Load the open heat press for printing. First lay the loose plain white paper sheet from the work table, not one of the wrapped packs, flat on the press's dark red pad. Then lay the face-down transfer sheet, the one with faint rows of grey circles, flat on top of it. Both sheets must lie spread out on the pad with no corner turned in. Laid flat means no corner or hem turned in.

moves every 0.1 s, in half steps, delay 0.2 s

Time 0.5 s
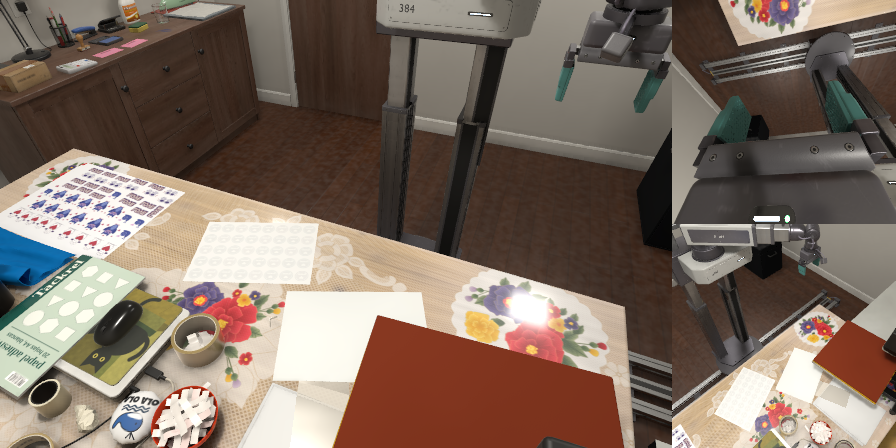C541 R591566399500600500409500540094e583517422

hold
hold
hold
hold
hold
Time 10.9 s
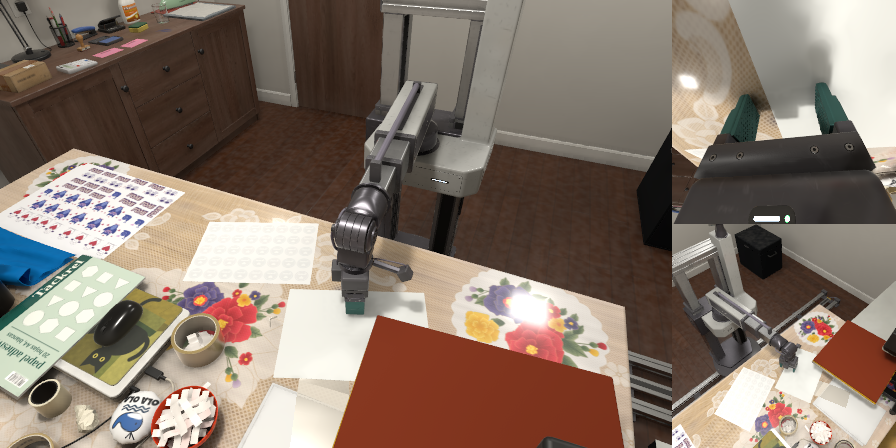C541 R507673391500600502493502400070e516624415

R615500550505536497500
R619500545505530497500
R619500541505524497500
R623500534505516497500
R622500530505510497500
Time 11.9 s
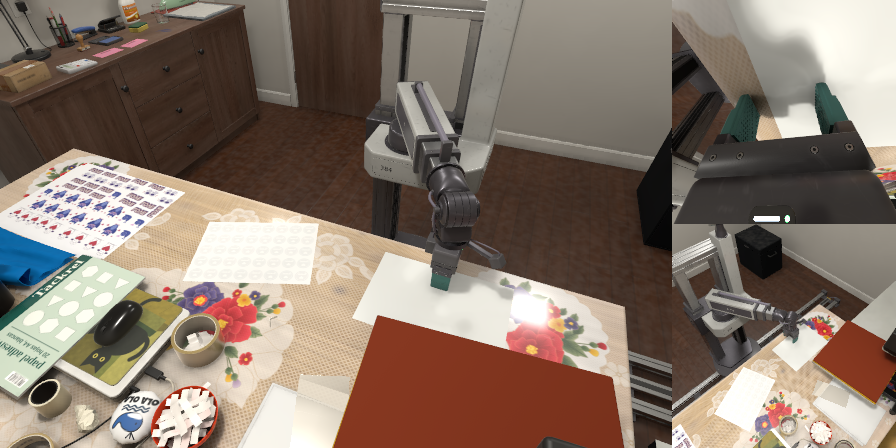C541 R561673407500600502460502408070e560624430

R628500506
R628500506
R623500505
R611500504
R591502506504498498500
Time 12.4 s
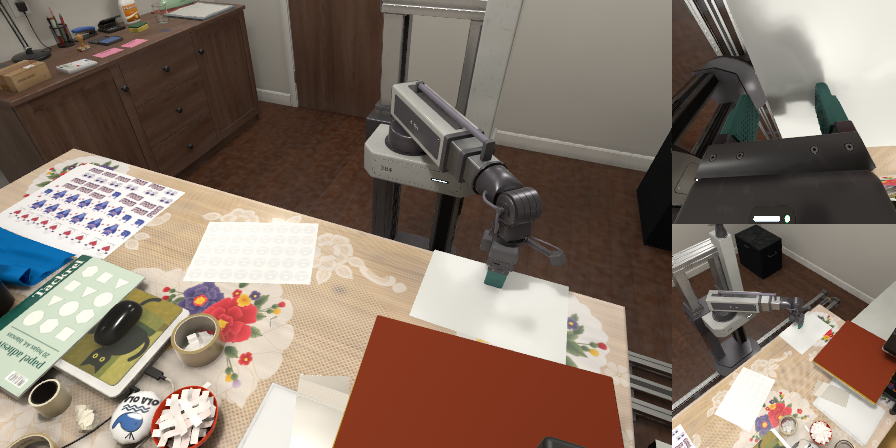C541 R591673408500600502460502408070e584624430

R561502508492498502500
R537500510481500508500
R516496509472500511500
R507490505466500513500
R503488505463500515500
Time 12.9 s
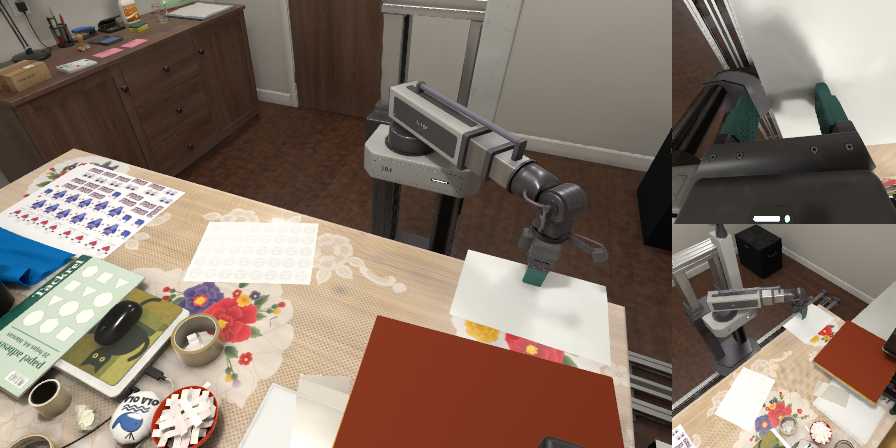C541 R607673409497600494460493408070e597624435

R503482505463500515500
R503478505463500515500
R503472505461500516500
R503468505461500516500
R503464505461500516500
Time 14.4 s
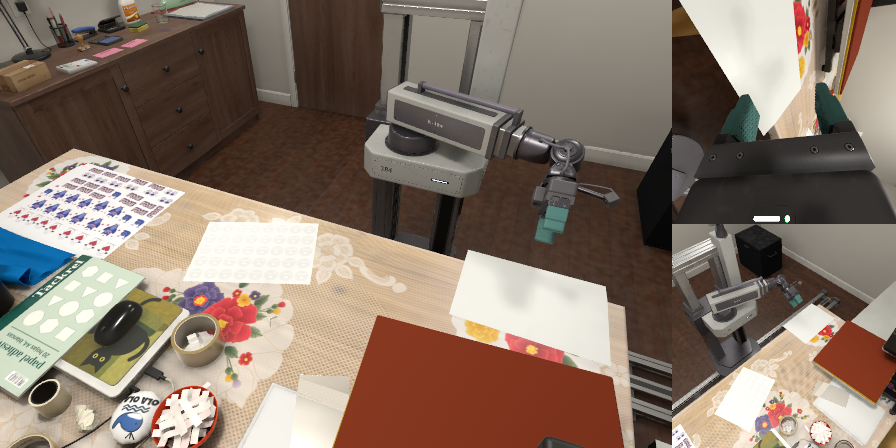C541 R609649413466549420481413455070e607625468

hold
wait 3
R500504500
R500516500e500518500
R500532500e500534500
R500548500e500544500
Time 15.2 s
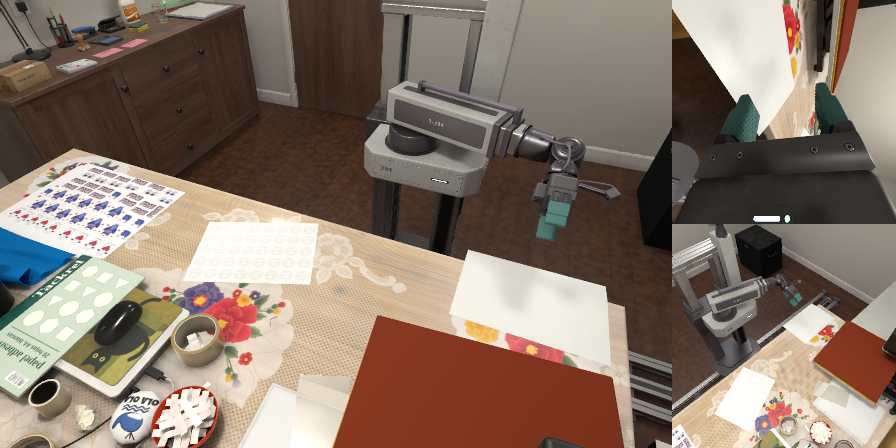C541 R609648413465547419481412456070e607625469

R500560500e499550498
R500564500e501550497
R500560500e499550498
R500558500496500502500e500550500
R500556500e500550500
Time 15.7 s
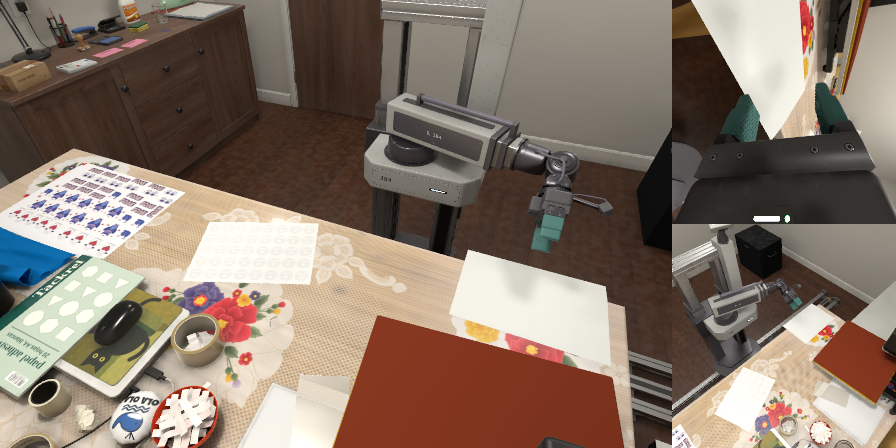C541 R609659413466549420481413455070e607637468

R500554500e500550500
R500546500e501550502
R500530500e501536502
hold
hold
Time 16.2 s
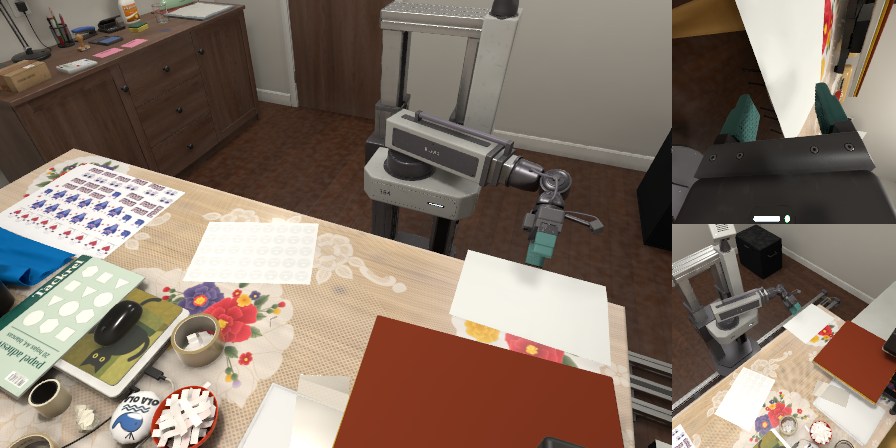C541 R609671413465547419481412456070e607649469

hold
R492500489500500500460
R485500476500500500460
R479500468500500500460
R480500472500500500460
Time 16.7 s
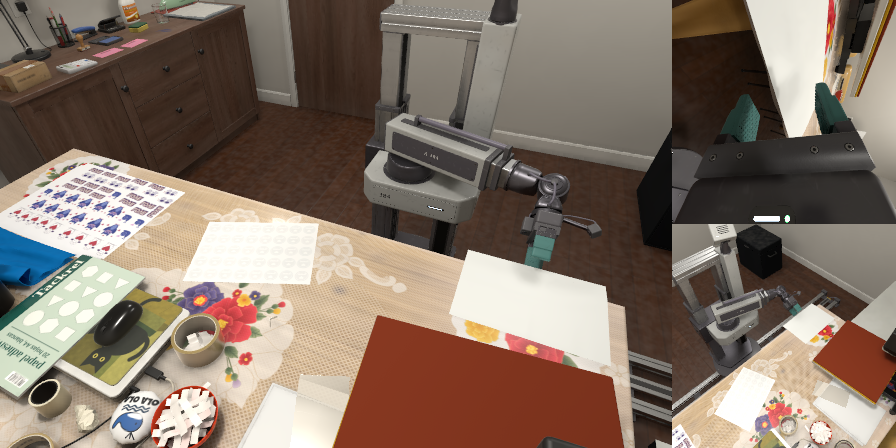C541 R608672412465547419482412457070e606649467

R486500482500500500460
R495500491500500500460
R499500498500500500460
hold
hold
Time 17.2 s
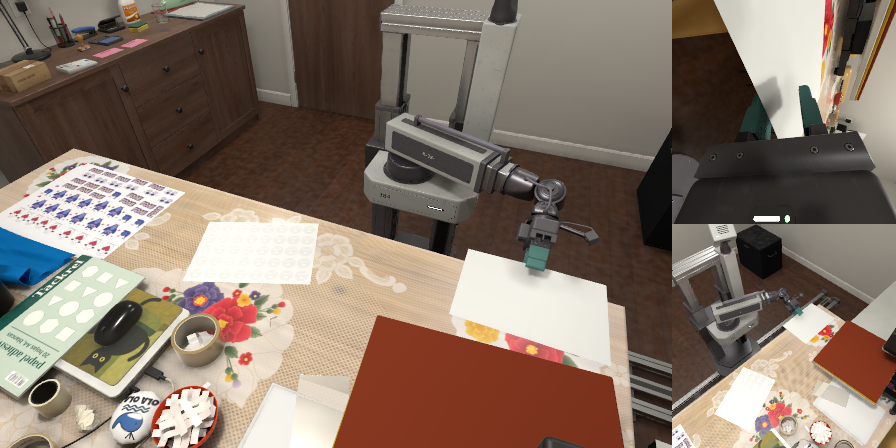C541 R605672407465547419482412457027e604649464

hold
hold
hold
hold
R499488494493500504500
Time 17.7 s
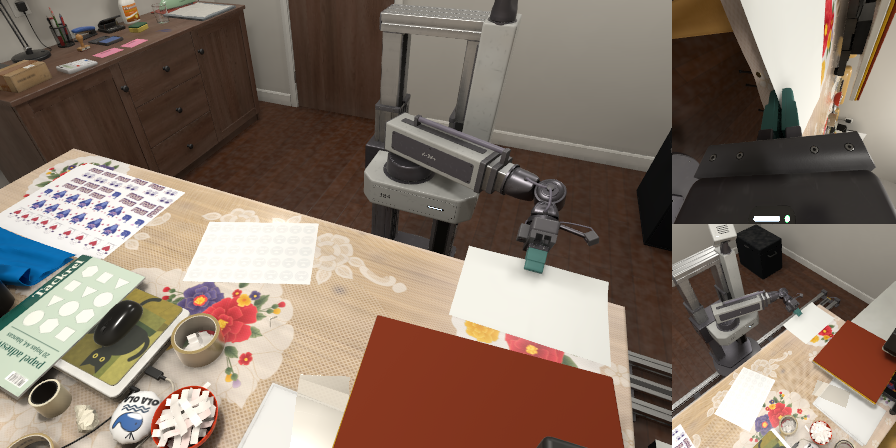C541 R605672407465547419481412457001e604649464

R495472487483500507500
R488454468472500511500
R479440452465500514500
R472430435461500516500
R470426427459500517500
R470424427459500517500
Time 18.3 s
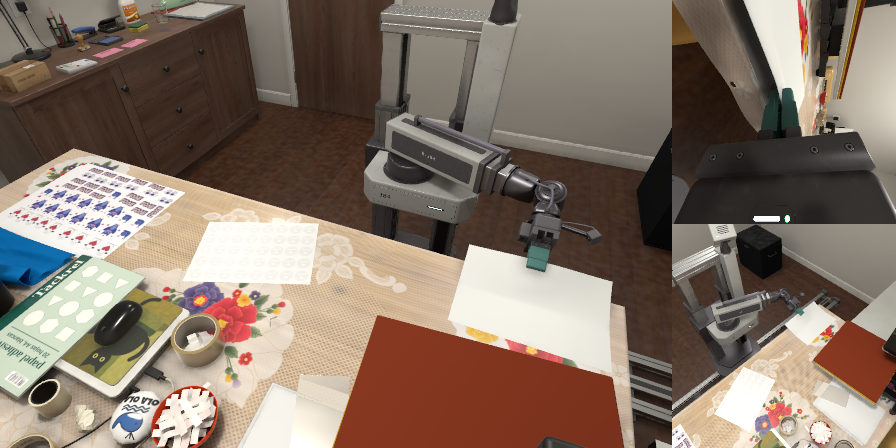C541 R602663400462529412489404473001e603649460

R473424433458498518500
R474422439458498518500
R476424442459500517500
R482438453465500514500
R488452468473500510500
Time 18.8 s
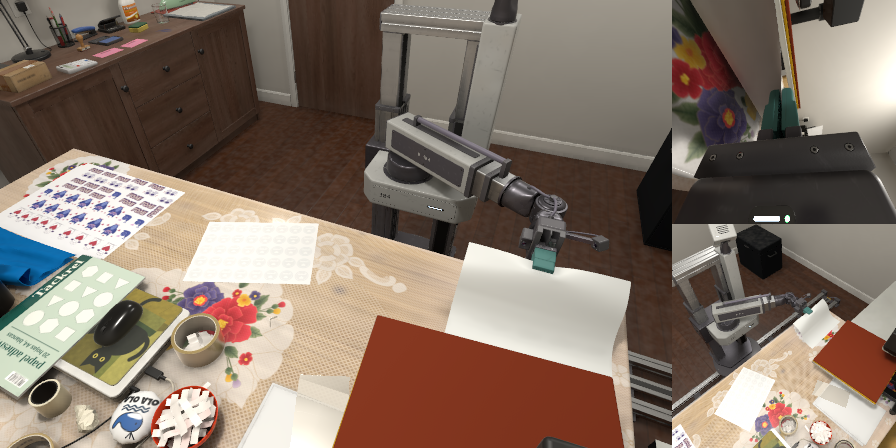C541 R595646384461494408503400505001e599649448

R493472483485500506500
R496488493493500504500
hold
hold
hold
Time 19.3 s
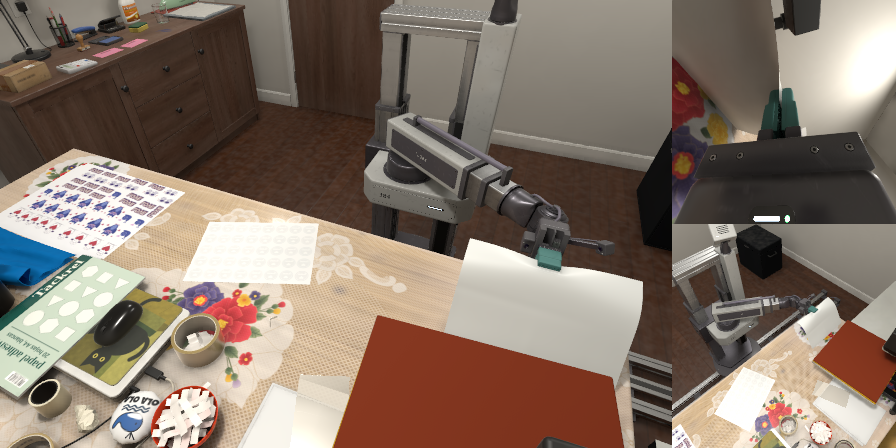C541 R593638378462478410509403520001e597649443

hold
R500496500
R500488500e500490500
R500476500e500476500
R500462500e500464500
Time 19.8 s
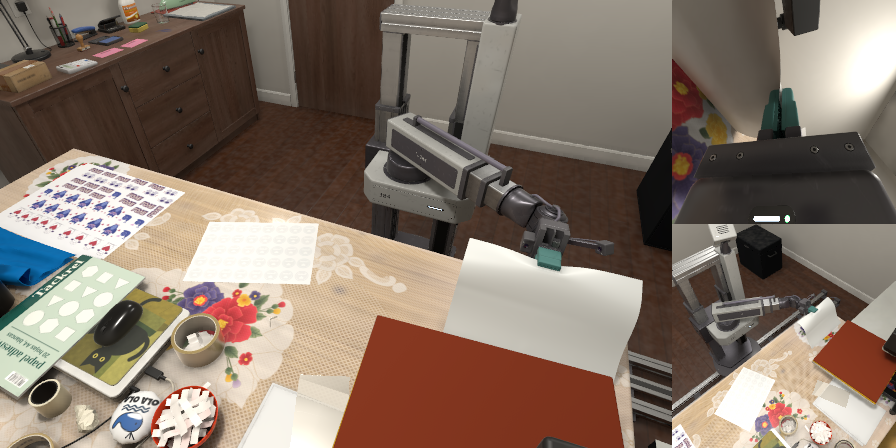C541 R593638378462478410509403521001e597648443

R500450500e500454500
R500438500e500450500
R500436500e500450500
R500442500e500450500
R500442500e500450500
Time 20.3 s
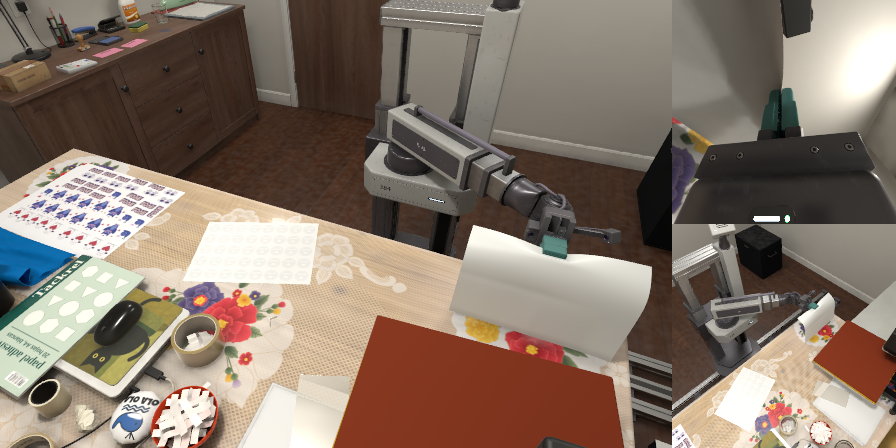C541 R593627378462476411509403522001e597638443

R500444500e500450500
R500442500e500450500
R500444500e500450500
R500444500e500450500
R500444500e500450500
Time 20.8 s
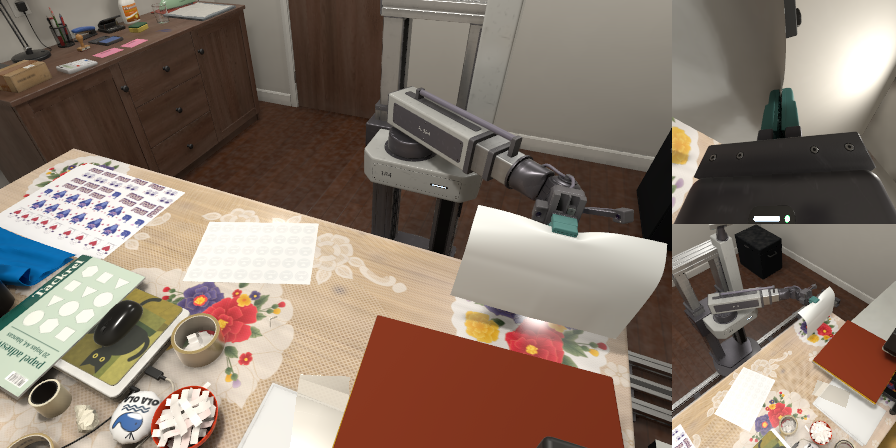C541 R593615378462476411510403522001e597625443

R500442500e500450500
R500444500e500450500
R500444500e500450500
R500450500e501450502
R501458502e501452502
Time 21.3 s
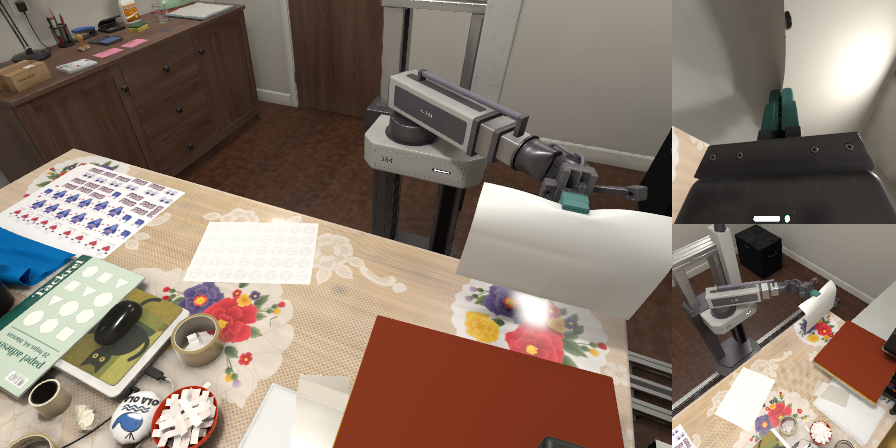C541 R593602378462476411510403522001e597613443

R501472502e501468502
hold
hold
hold
hold
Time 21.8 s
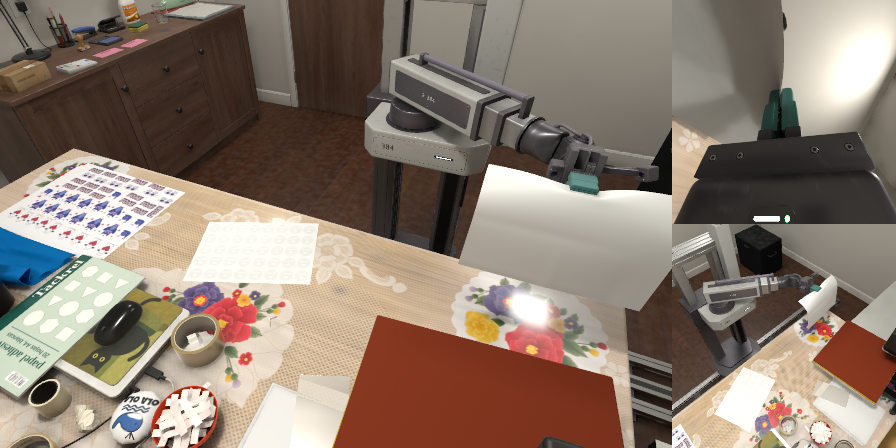C541 R593595378462478410509403520001e598606443

hold
hold
R490500485
R480500467
R464500440500498500500
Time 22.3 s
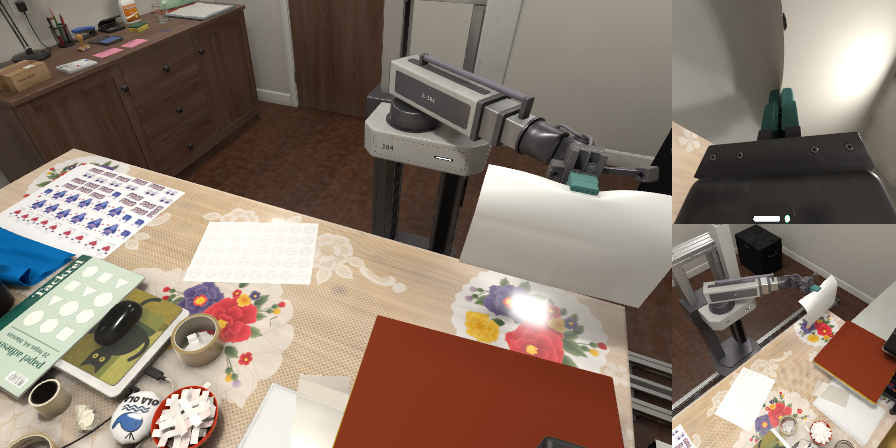C541 R593595378462478410509403521001e597606442

R450500418
R438500404500496500500
R434500397
R433500395500496500500
R433500395
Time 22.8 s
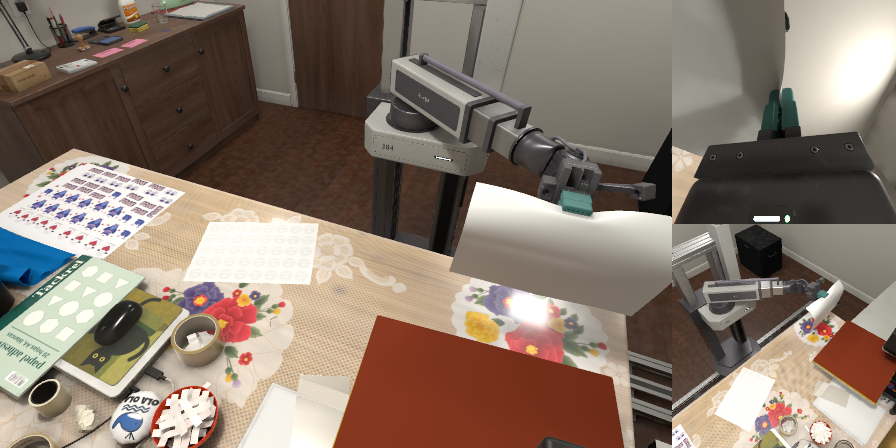C541 R582595361464478410509403521001e588606425

R431500396500496500500
R433500395
R433500395500496500500
R433500395
R433500395500496500500
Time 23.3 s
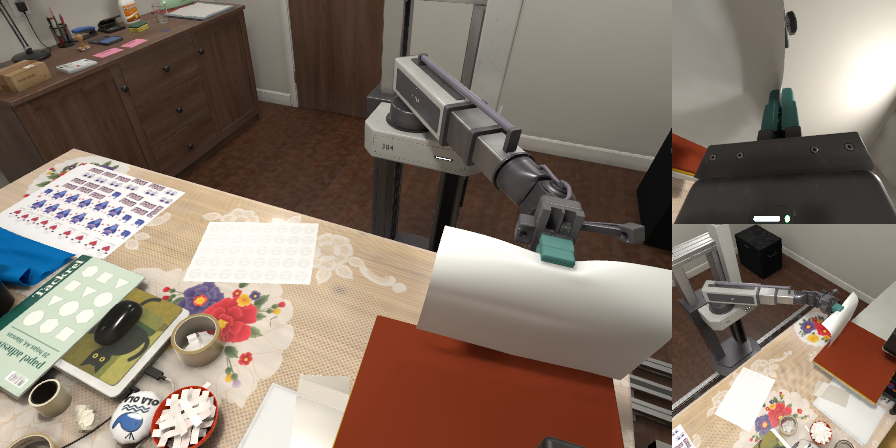C541 R565595336466478409508403521001e574606402

R434500397
R439500403500496500500
R445500414
R453500425
R460504442502498499500
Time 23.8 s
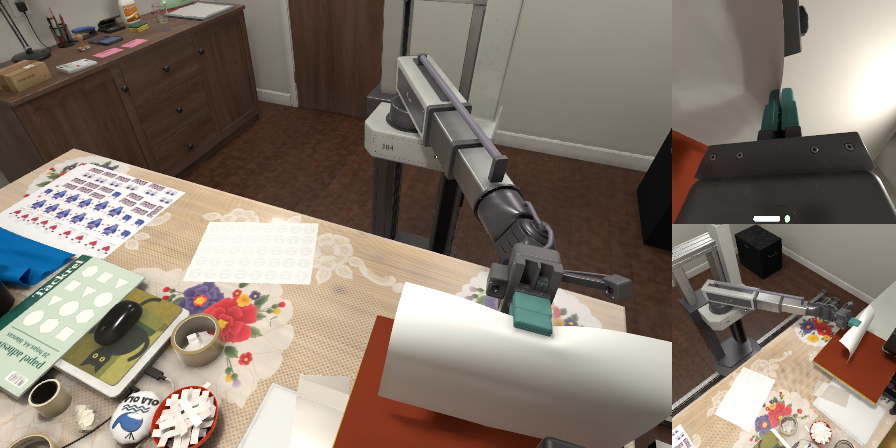C541 R549595312469478408507403521001e561606379

R482524480513498495500
R501546522525498491500
R518558556533500489500
R522562572535500488500
R522568572539500488500
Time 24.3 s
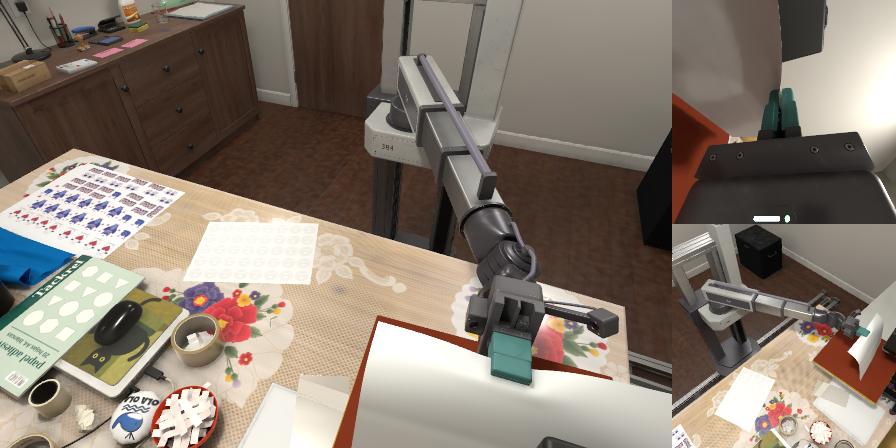C541 R544601306469489406503401511001e558606378

R520572562541500487500
R516576548543500486500
R514574535543500486500
R510574524543500486500
R508572519543500486500
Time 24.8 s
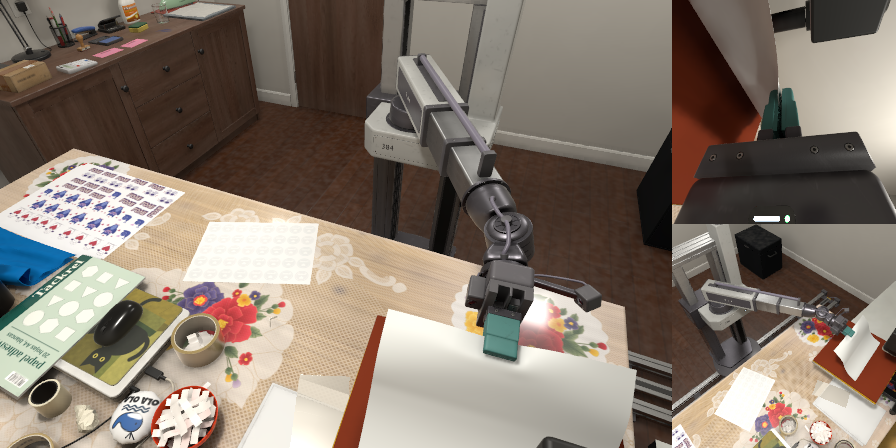C541 R549616321469521407493402480001e561606391

R505570513543500486500
R504566512543500486500
R502562508541500487500
R501556506539500488500
R502542504531500490500
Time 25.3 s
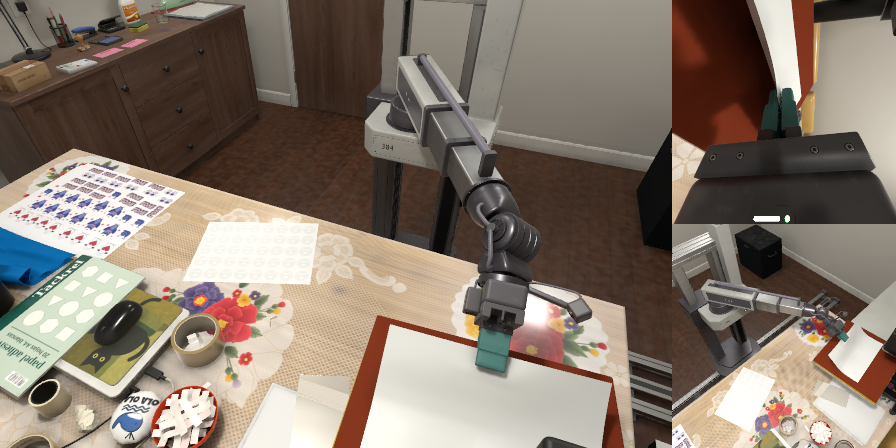C541 R550632325473554420483416449001e561606388

R501528502519500492500
R501514502510500497500
hold
hold
hold
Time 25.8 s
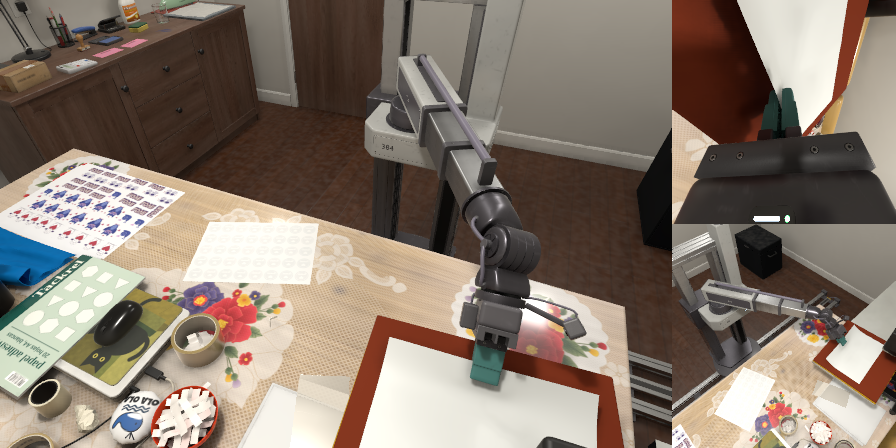C541 R551640325477569432479428434001e559606383

hold
R500498500500500500512
hold
hold
hold
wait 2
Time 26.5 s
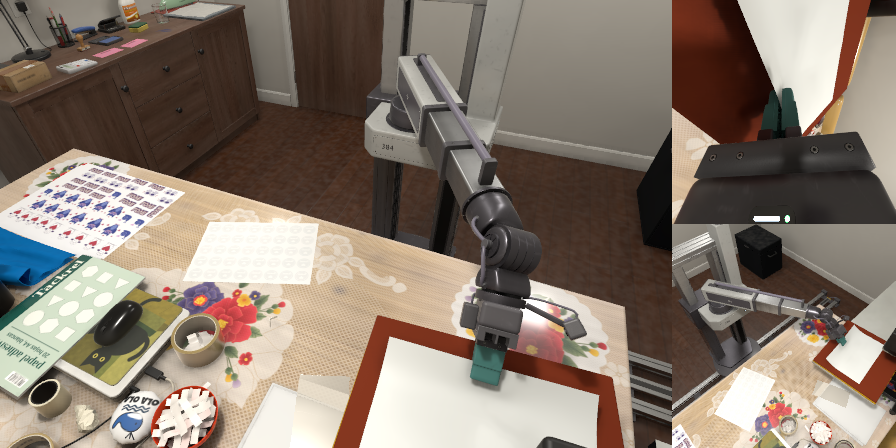C541 R551640325477569432479428434008e559606383

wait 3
R504498507497500499540
R507492517494500501540
R512486535488500504540
R515480553487500505540
R512480573487500505540
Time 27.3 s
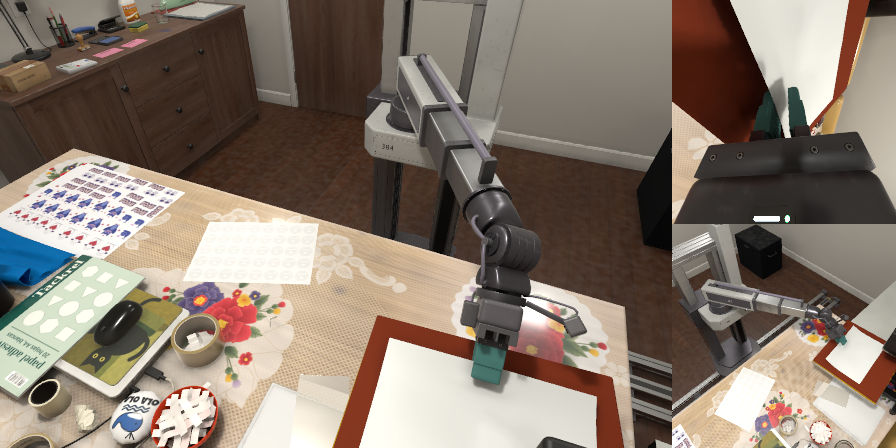C541 R551639327477567430479426436013e561606388

R504484588488500504540
R487488600492500502539
R466492606494500501500
R446496603
R433500599500500500500
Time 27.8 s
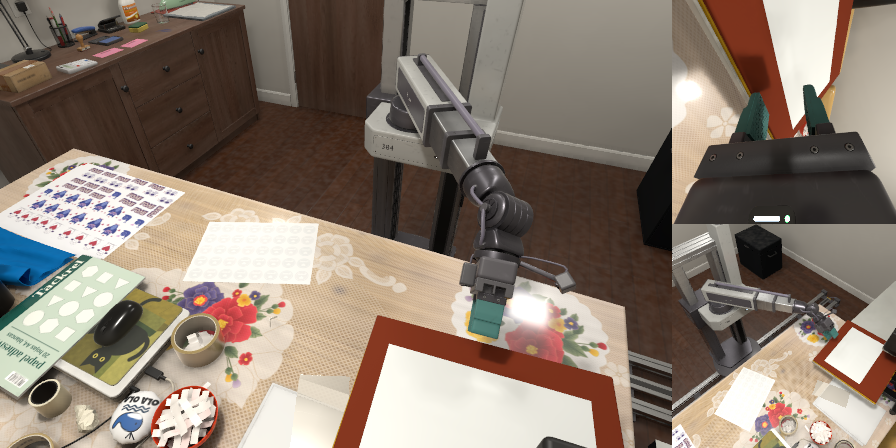C541 R552635347475560424481420443054e560606412

R422510592506498499500
R416516585512496496500
R413526578518496495500
R411530575522494495500
R409534571526494493500
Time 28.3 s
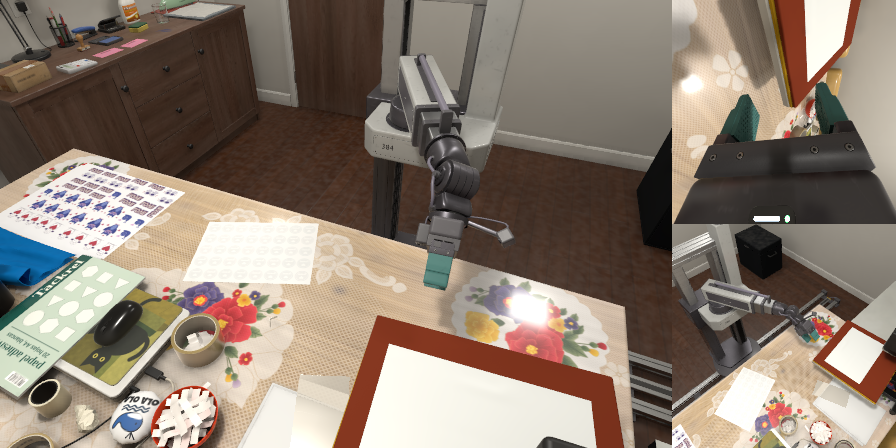C541 R535637370477563426481422440070e544606433

R406536570528492494500
R405536569530492493500
R405534569532492492500
R403532570533492494500
R404530571531492495500
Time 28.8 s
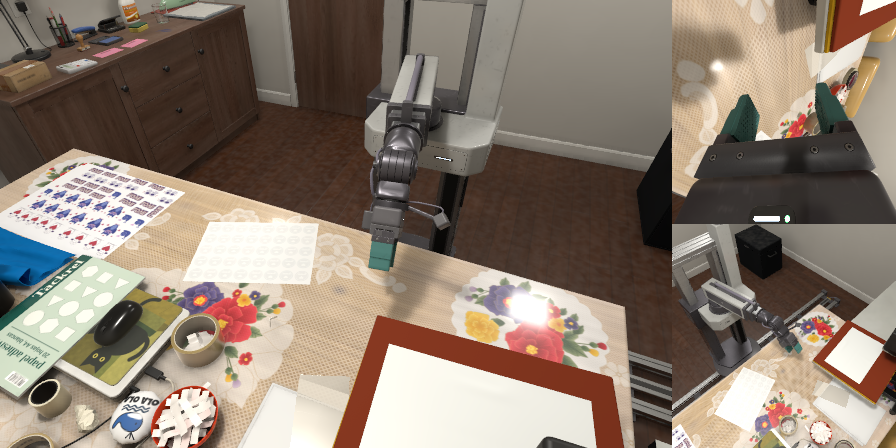C541 R513645387486579440482439423070e524606441

R405526573529492496500
R404522576529494496500
R405520578528494497500
R406518579528494497500
R407516581529494498500
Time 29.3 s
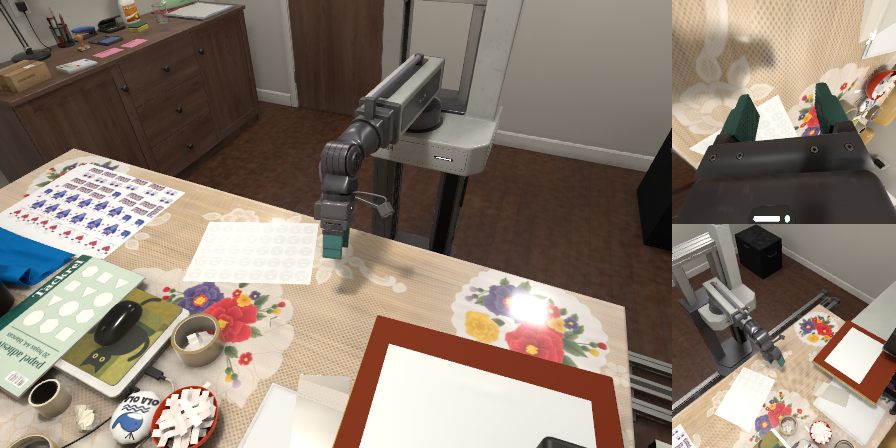C541 R490651405494591460485459410070e504606447

R407514581529494498500
R407512581527494499500
R408510583527494499500
R407508586529494498500
R407506586529494498500
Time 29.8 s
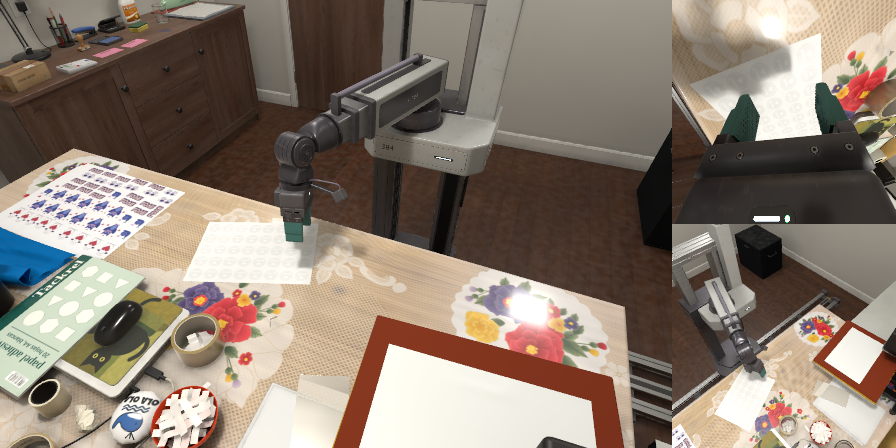C541 R468654425498598479490479403070e484606454

R410504582527494499500
R416502576525494500500
R436500559521496500500
R457500539514498501500
R478500518
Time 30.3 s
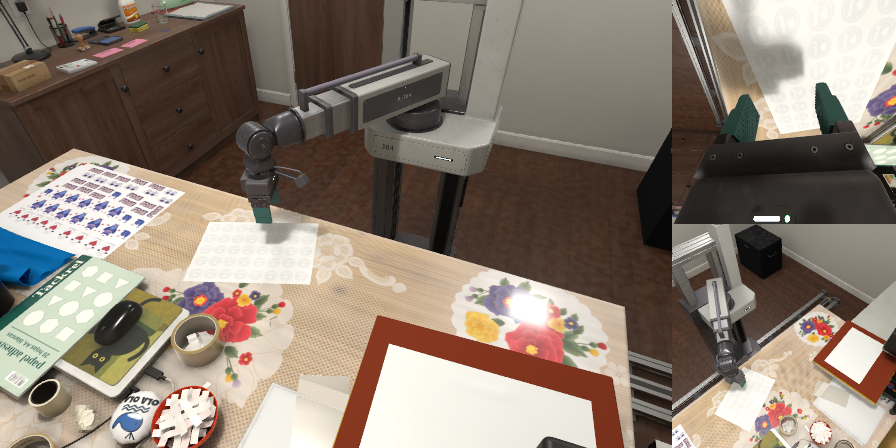C541 R448655445501600499495499400070e467606460

R490500507
R498500501503500501500
hold
hold
R500504500
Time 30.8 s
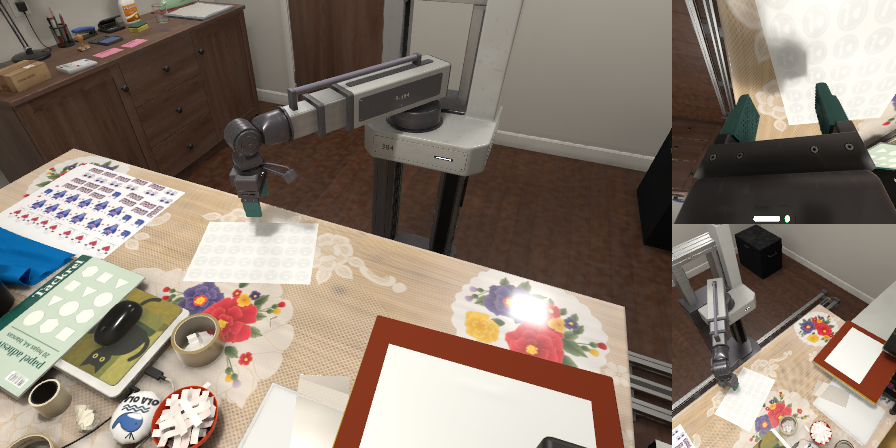C541 R444655449500600504496504400070e464606461

R500518500e499518498
R500536500e498534501
R500552500e498546501
R500558500e498550501
R500558500e498550501
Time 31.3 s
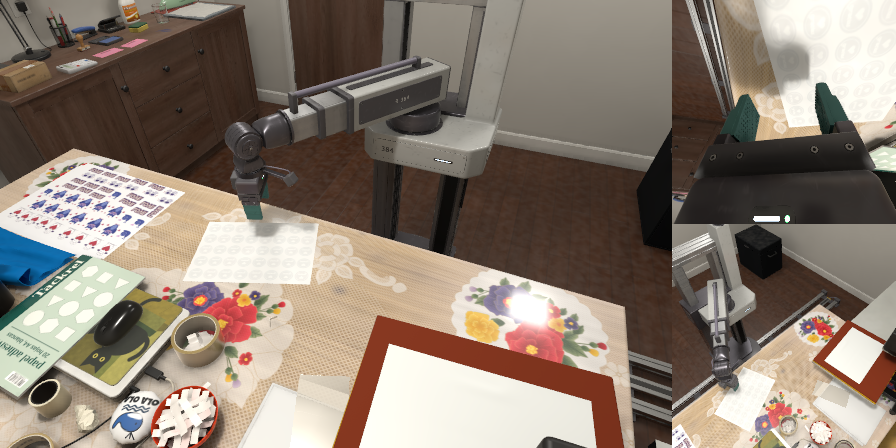C541 R444659449500600504496504400070e464612461

R500552500e499550498
R500538500e499538498
hold
hold
hold
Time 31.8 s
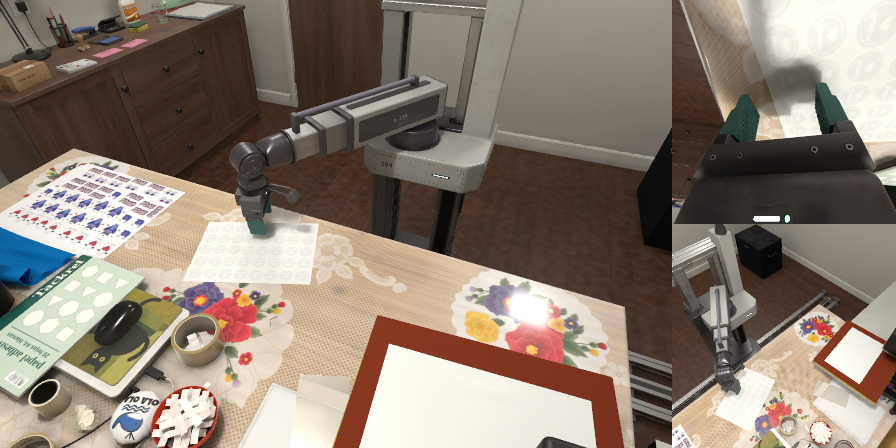C541 R444670449500600504496504400070e464622461

R499502498
R500510500e497510499
R500516500e500516500
R500516500e500516500
hold
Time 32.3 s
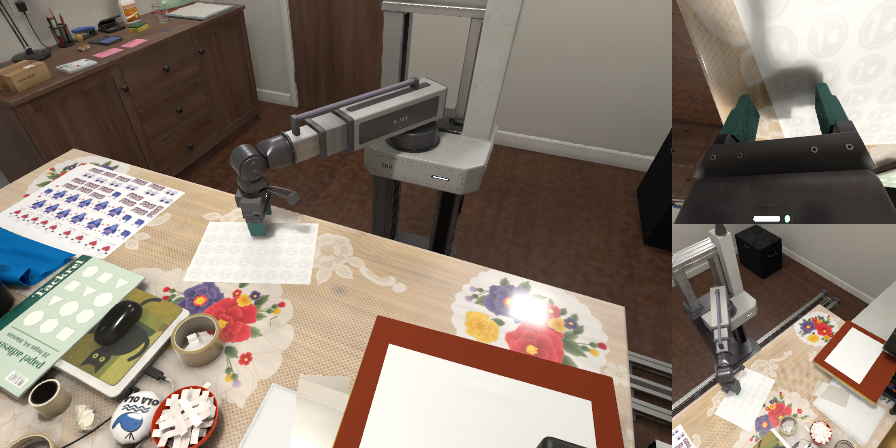C541 R444671449500600504496504400070e464623461

hold
hold
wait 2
R500502500
hold
hold
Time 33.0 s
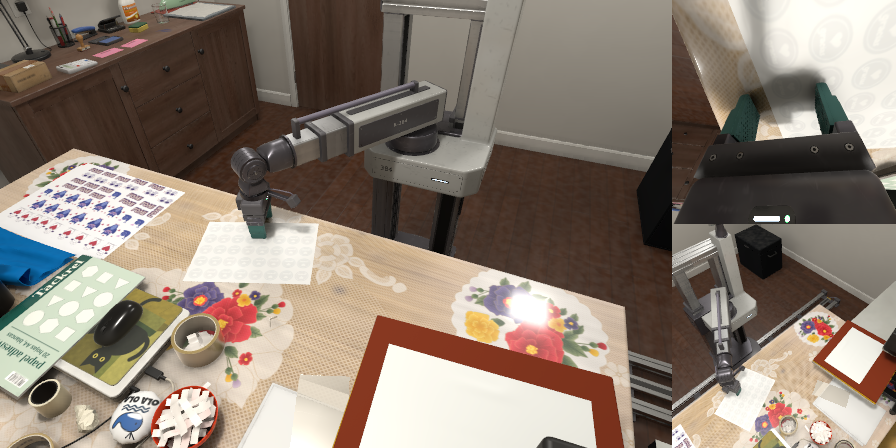C541 R444673448500600504496504400070e464624461

hold
R515502494504504500500
R535502488504510500500
R566502476504518500500
R592502469504524500500
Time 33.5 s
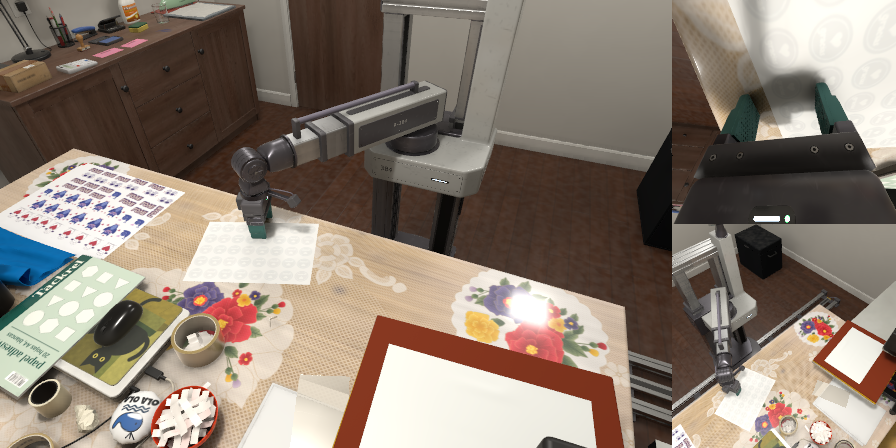C541 R446673448500600503494503400070e467624461

R611500461506528499500
R619500459505528497500
R621500458505526497500
R621500458505522497500
R621500458505518497500
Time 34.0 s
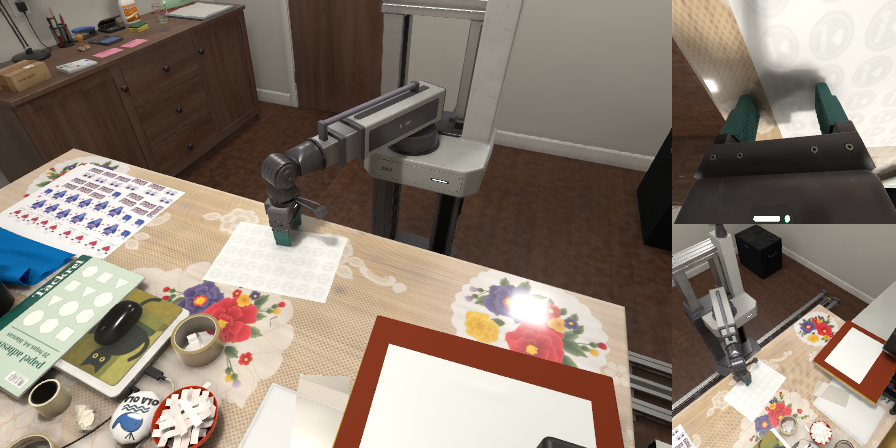C541 R468673439500600502472502404070e488624456

R621500458505512497500
R622500460505508497500
R622502460
R621502458
R622500457
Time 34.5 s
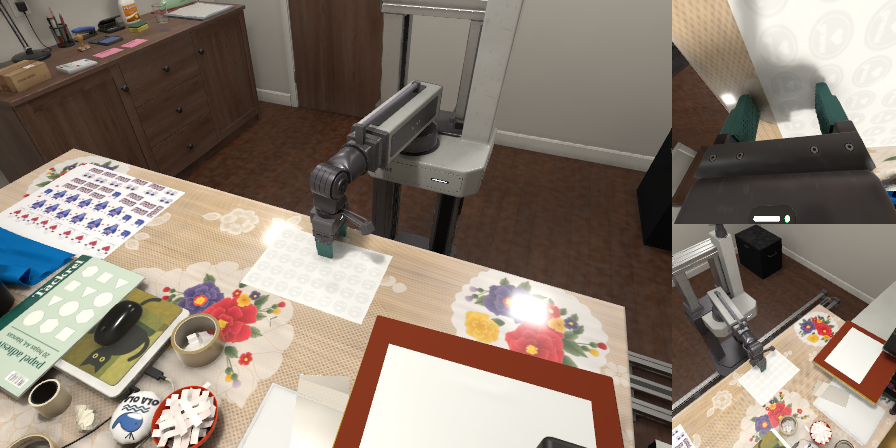C541 R497673429500600503460502408070e511624449

R622500457
R621500458
R623500459
R623502459
R624502461
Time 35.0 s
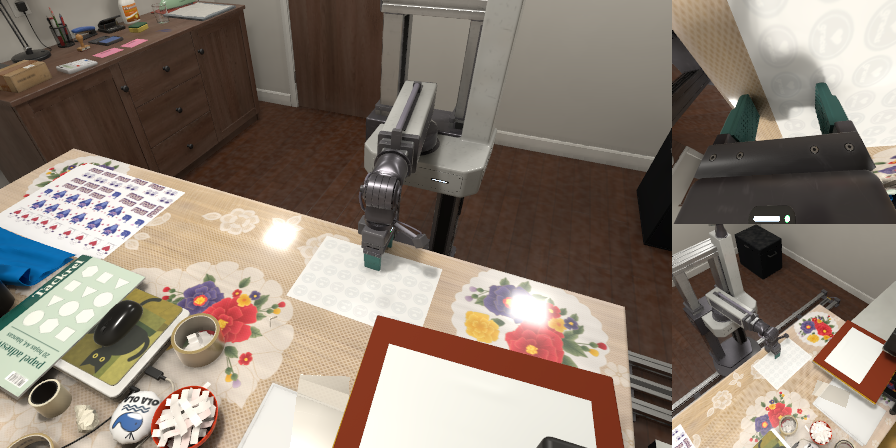C541 R525673419500600502460502408070e532624441

R623502464
R626500469
R626500478
R628500486
R630500494
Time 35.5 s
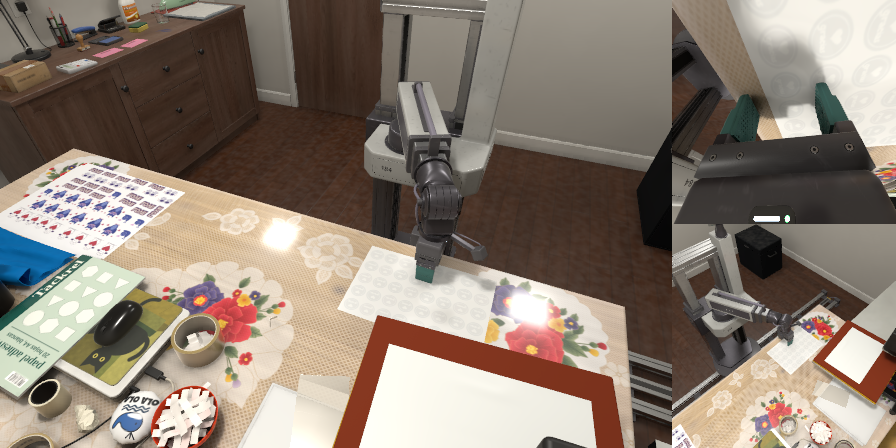C541 R553673411500600502460502408070e554624434

R631500498
R630500501
R631500503
R628500502
R615500500
